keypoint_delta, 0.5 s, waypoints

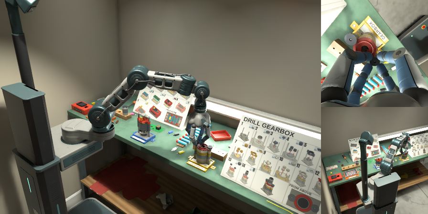R 191 670 1095, 0 100 0, -80 0 60, 21, tips 0 -20 158, 22 0 158, 0 21 158, -20 0 158. Base. Camera 791, 1 41 91, 100 -1 0

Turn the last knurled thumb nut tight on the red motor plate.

R500501499468500502532500501t500509495i485500493m500487493r513500493
